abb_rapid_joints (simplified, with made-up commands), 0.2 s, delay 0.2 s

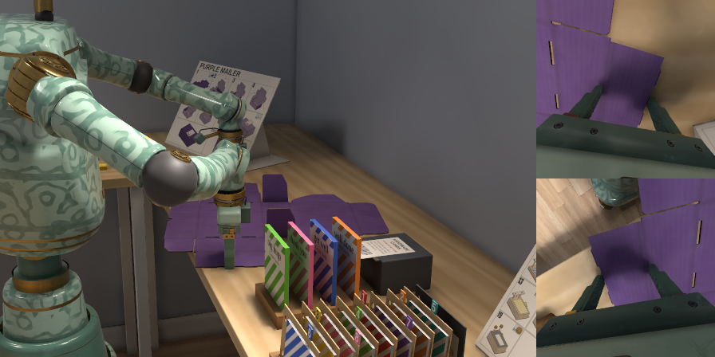R joints 66 46 -85 111 94 -95 104, 406 -190 15, 1 5 -100, 18 98 5, 78. L joints 68 47 -81 89 101 -92 59, 492 270 14, -1 -5 -100, 18 98 -5, 80. Torso joints 362. Base. Camera 161 -1582 647, 22 92 -31, 97 -23 1
T_ROB_R: MoveAbsJ [65.7,46.4,-84.8,111.0,93.7,-94.6,104.0], v10, fine, tool0;
T_ROB_R: g_MoveTo 78.2;
T_ROB_L: MoveAbsJ [68.3,46.7,-80.6,88.9,101.1,-92.4,59.0], v10, fine, tool0;
T_ROB_L: g_MoveTo 79.8;
Set_torso [362.0];
Set_base [0.0,0.0,0.0];

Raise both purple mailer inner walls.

T_ROB_R: MoveAbsJ [68.1,45.4,-84.8,112.3,96.5,-96.9,106.9], v100, fine, tool0;
T_ROB_L: MoveAbsJ [70.2,46.7,-80.9,91.7,103.0,-94.6,62.4], v100, fine, tool0;
T_ROB_L: g_MoveTo 79.5;
Set_base [0.0,-0.1,0.0];
